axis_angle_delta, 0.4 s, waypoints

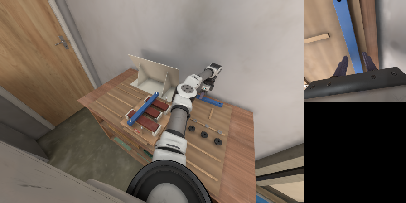R 928 -157 46, 0 0 -100, 97 -26 0, 45. Base. Camera 246 26 590, 66 22 -72, 32 -95 0

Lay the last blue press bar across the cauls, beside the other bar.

position: 0.0 0.0 -1.8; rotation: 0.41 -0.65 0.64 0.1
base: 0.0 0.0 0.0
